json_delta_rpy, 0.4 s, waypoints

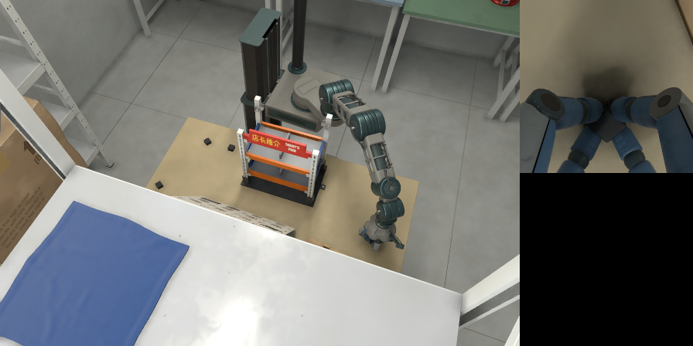R 522 -463 20, 0 0 -100, -98 -20 0, 20, tips 0 -18 157, 19 0 157, 0 21 157, -20 0 157. Base. Camera 430 -1168 1481, -26 47 -85, 91 42 -4

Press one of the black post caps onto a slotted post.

{"arm": {"position": {"x": -0.3, "y": 0.1, "z": 13.5}, "rotation": {"roll": 0.2, "pitch": -0.5, "yaw": -0.1}, "grip": 0.03, "thumb": {"thumb_x": 0.0, "thumb_y": 17.1, "thumb_z": -8.6}, "index": {"index_x": -24.5, "index_y": 0.0, "index_z": -13.4}, "middle": {"middle_x": 0.0, "middle_y": -25.7, "middle_z": -13.7}, "ring": {"ring_x": 22.0, "ring_y": 0.0, "ring_z": -11.9}}}
